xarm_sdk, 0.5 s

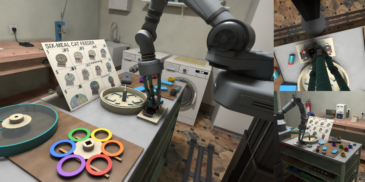R 378 7 72, -31 1 -95, -46 87 16, 30. Base. Camera 212 685 409, 33 -86 -39, -90 -41 13
arm.set_servo_cartesian([378.4, 6.6, 71.5, 170.7, -15.3, -149.7])
arm.set_gripper_position(198)
base.move(0.0, 0.0, 0.0)

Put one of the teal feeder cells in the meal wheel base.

arm.set_servo_cartesian([375.4, 6.8, 61.6, 172.0, -13.9, -149.9])
arm.set_gripper_position(137)
base.move(0.0, -0.2, 0.0)
